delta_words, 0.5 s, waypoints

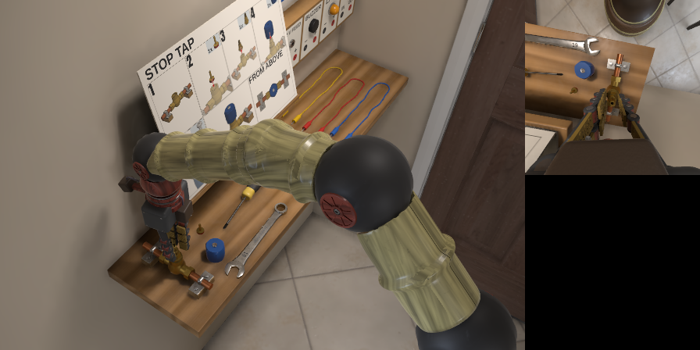R -154 946 657, 1 100 4, -37 4 -93, 23. Camera 1040, 2 74 67, 100 -3 0

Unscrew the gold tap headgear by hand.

R right 0 cw 3 close 12
